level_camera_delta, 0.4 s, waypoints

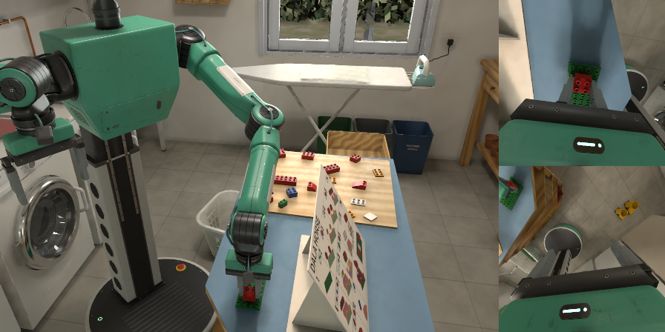R -386 428 671, 0 100 0, -71 0 -71, 110. L -12 811 749, 0 100 2, -98 0 19, 31. Base. Camera 840, -1 50 86, 100 2 0

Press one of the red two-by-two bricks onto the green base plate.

R500500500500500500500 L500497500500500500469 B500500500
